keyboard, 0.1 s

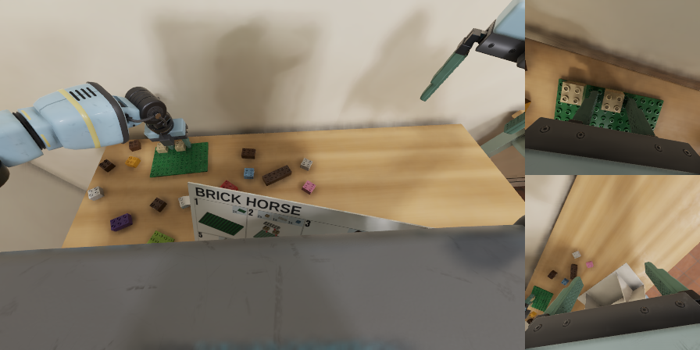R 324 199 236, 0 100 0, 80 0 -61, 110. L -297 525 424, -2 98 19, 99 0 12, 51. Base. Head -3 60. Camera 550, 0 87 50, 100 0 0

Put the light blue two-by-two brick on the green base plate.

L> d1 r1 z2
